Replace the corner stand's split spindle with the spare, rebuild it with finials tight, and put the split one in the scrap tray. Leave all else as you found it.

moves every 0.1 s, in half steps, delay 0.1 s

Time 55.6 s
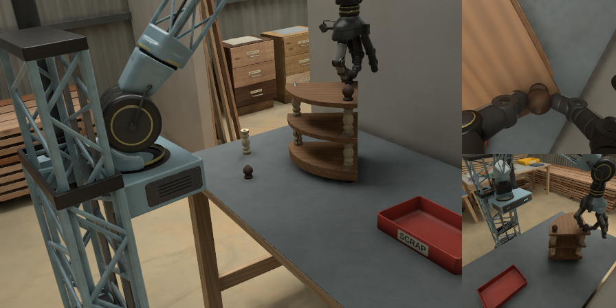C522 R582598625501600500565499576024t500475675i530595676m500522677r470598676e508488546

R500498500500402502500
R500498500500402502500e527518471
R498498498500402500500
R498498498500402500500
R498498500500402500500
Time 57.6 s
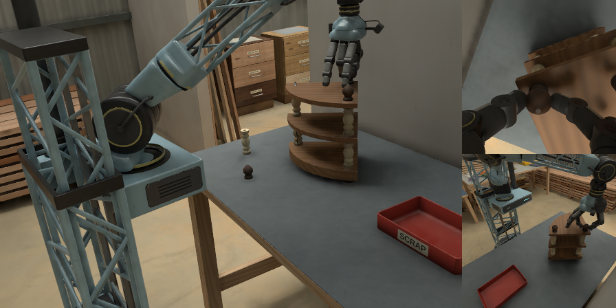C522 R582597625500600500440500420027t500473676i530595676m500523678r470597676e533509522

R500500500500518500500t500500499m500500499
R500500500500552500500t500500499m500501500
R498498500500582498500t500496500m500504500
R498498500500596500500t500493500i500514492m500507500r500513492e474470519
R500498500500598500500t500493500i500517491m500507500r500516490
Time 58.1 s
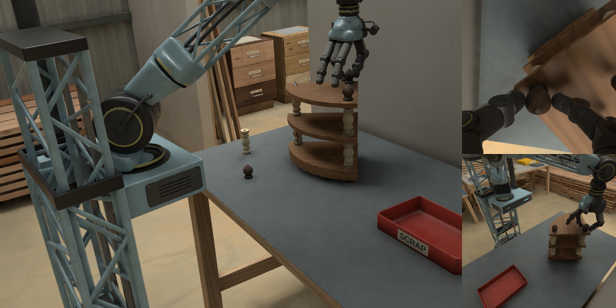C522 R582597625501600500414501449033t500470675i530595676m500526678r470598675e530506524

R502500500500598500500t500497500i500517490m500504500r500516490
R500500500500596500500i500515490r500515489
R498498500500596500500t500501501i500513490r500512491e476476523
R500500500500596500500i500510492r500509493
R500500500500598500500i500506495r500505496
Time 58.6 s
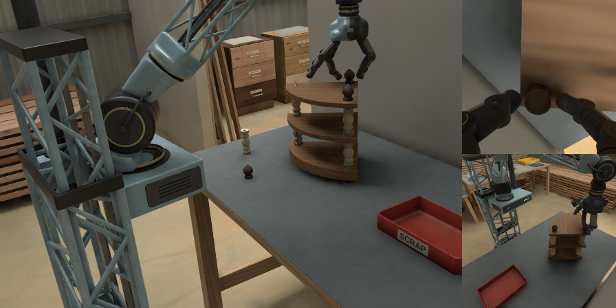C522 R582597625500600500405500531042t500466676i530620661m500532678r470622660e523499530

R498500500500596500500
R500498500500596500500
R500500500500596500500i500501499e478484524
R500498500500596500500
R500500498500596500500
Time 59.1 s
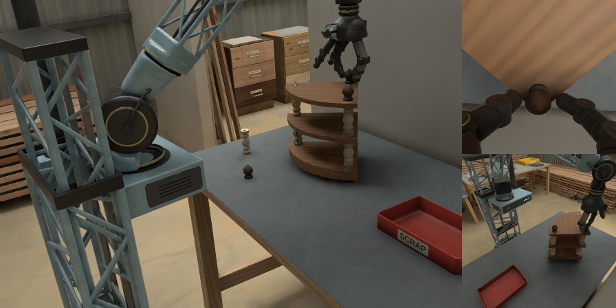C522 R582597625501600500453500588042t500466676i530624657m500532678r470625657e517493536

R500498500500598500500
R500500500500598500500
R502500500500596500500
R502500498500596500500e482490522
R500498500500596500500
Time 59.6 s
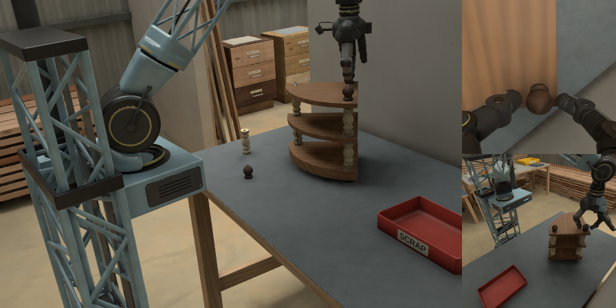C522 R582597625500600500543499590042t500466676i530625657m500532678r470625657e510489543

R498500500500596500500
R498500500500596500500
R498498500500596500500
R502498500500596500500
R502500500500596500500e482496522
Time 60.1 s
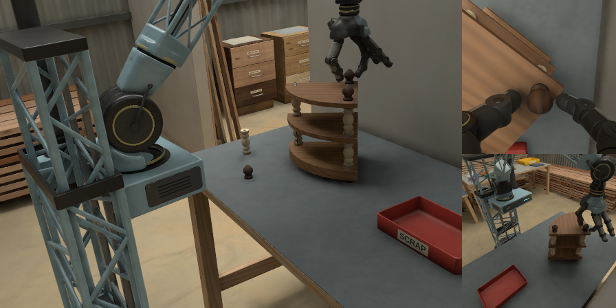C522 R582597625500600501596500527042t500466676i530625657m500532678r470625657e505487549

R500502500500596500500
R498500498500596500500
R498498500500596500500
R500498500498598500500t500501500
R500500500498598500500
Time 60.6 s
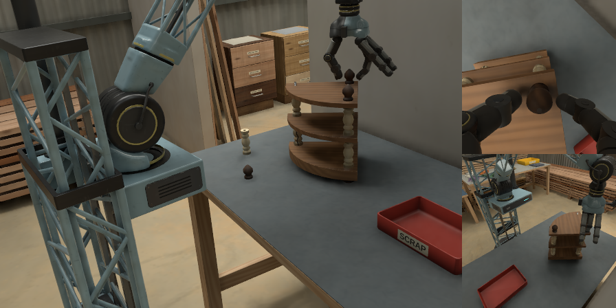C522 R582597625500600501584501446042t500466676i530625657m500532678r470625657e500486555

R500500500500596498500t500505499i500498502m500495499r500499501e484496522
R500500500500584498500t500501500i500500501m500499501r500500499
R500500498500552500500t500499500m500500501
Rt500499500m500501501
R500500500r500503497
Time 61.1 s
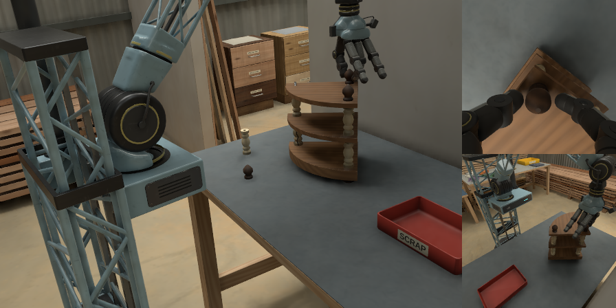C522 R582597625500600501534500406038t500469676i530625657m500530678r470622660e496485560

Ri500501498r500503497
Rt500501500i500502498m500499500r500505496
Rt500504500i500502498m500495500
Rt500505500m500495500
Rt500505500m500495500
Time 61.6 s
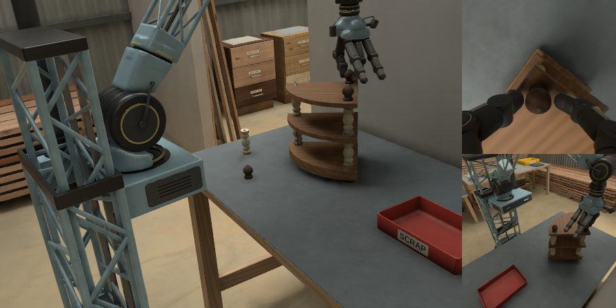C522 R582597625500600501534500406035t500470676i530622660m500528678r470622659e496485560

Rt500505500m500494500
Rt500501500m500499500
Rt500504499i500502498m500493498r500500499
R500500500500474500500t500509497i500498501m500486495r500497503
R500500500500436500500t500513495i500494505m500480492r500493506
R500498500500410500500i500493506r500492506
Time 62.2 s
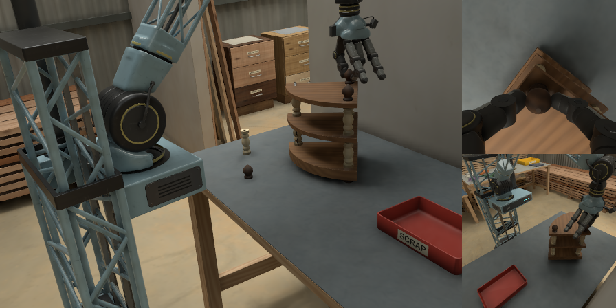C522 R582597625500600501539500408027t500473676i530620661m500523678r470620661e496485560

R500498498500402500500t500514495i500494504m500479492r500491506
R500498500502402500500i500495503r500493505
R500498500502404500500t500513496i500496503r500492505
R500498500500404500500i500493504r500492505e523504470
R500498500500404500500
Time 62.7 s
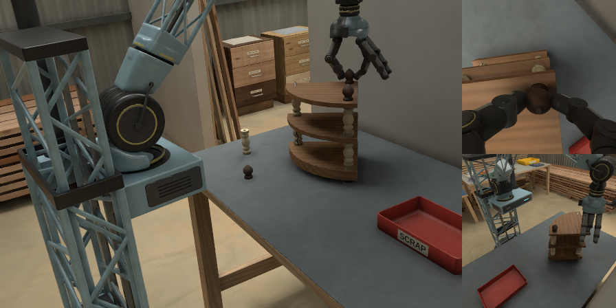C522 R582597625500600501594500466025t500474675i530610669m500523678r470609669e501486555

R500498500500402500500i500497502r500494503
R500498500502402500500i500496502r500495502
R500498500500404500500
R500498500500404500500i500498501r500495502
R500498500500404500500i500497501r500495502
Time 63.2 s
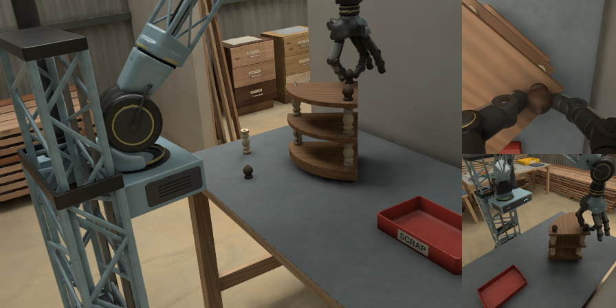C522 R582597625501600501588499548025t500474675i530602674m500523678r470599674e506487548

R498498500500402502500
R498498500500402502500e527514469
R498498500500402500500i500496501
R500498498500404500500
R498498498500404500500
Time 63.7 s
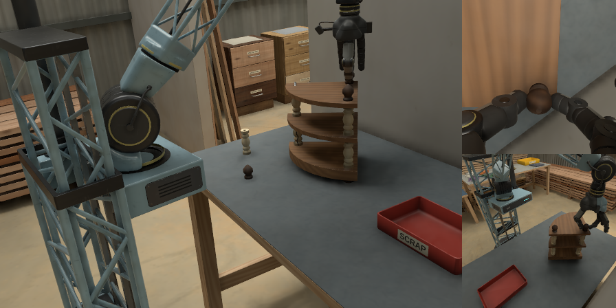C522 R582597625500600501522499598025t500475675i530598675m500523678r470595676e512490541

R500498500500404500500
R500498498500404500500e527520471
R500498500500402500500
R500498500500402500500
R500498498500404500500
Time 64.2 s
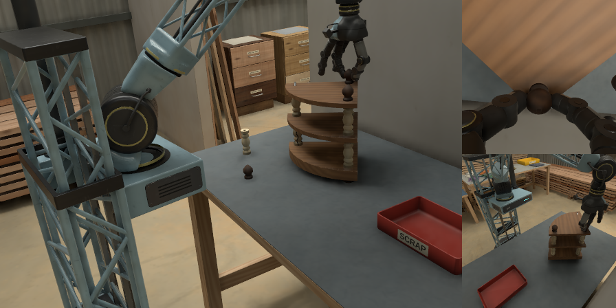C522 R582597625500600500442500581025t500475675i530595676m500523678r470595676e518494535

R498498498500404500500
R500498498500404500500
R500498498500402500500e529528473
R500498498500402500500
R502498498500404500500
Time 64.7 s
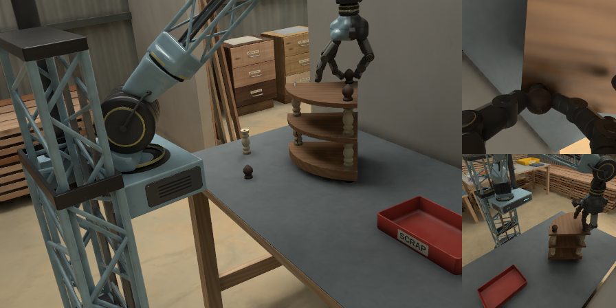C522 R582597625501600500400501510025t500474676i530595676m500523678r470595676e524500529

R500498498500404500500
R500498498500404500500
R500498498500402500500e528534477
R500498498500424500500t500507498m500489497
R500498498500460500500t500501500m500499500
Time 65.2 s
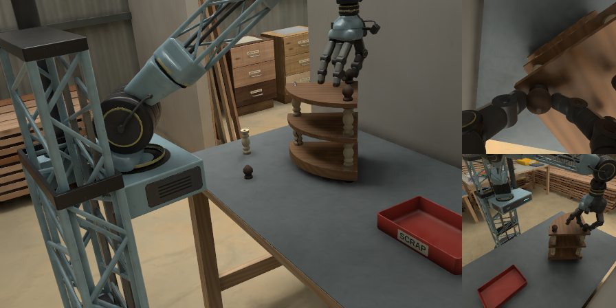C522 R582597625501600500427501432025t500474676i530595676m500523678r470595676e531507523

Rt500499500m500501500
hold
R500500500500520500500t500500499m500501499
R500500500500556500500t500500499i500502499m500502500r500502499
R498500500500586500500t500496499i500504498m500505500r500504498
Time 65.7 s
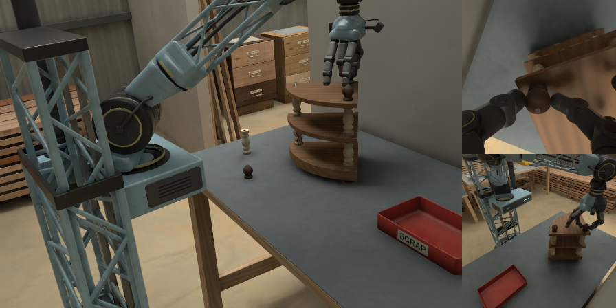C522 R582597624501600500437501422029t500472676i530595676m500524678r470595676e532509522

R498498500500598500500t500494500i500516492m500506501r500515492
R500498500500598500500t500493500i500520489m500505500r500517491e476472521
R500498500500596500500t500497500i500516490r500516490
R500500500500596500500i500514490m500502500r500514490
R500500500500596500500i500510492r500512491
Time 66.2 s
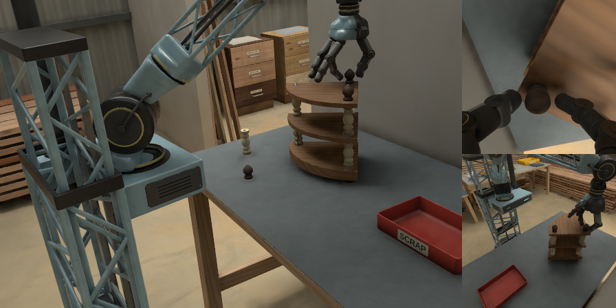C522 R582597625501600500402501483041t500466676i530612667m500530678r470610668e526501527

R500500500500596500500i500507494r500509493
R502500500500598500500e478480522
R500498500500598500500i500504497
R498498500500596500500r500501499
R498500500500596500500i500504496
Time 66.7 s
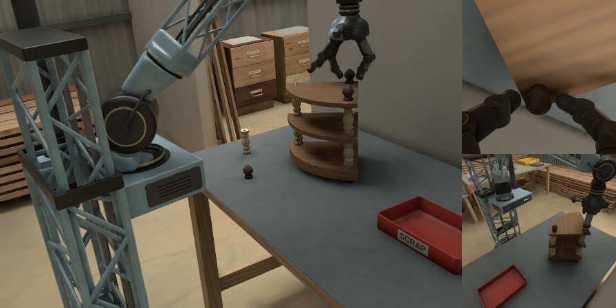C522 R582597625500600500428500569043t500466676i530621660m500531678r470624658e519495533

R500500500500596500500i500501499
R502500500500596500500
R500498500500596500500e478486522
R498498500500596500500
R500500498500596500500
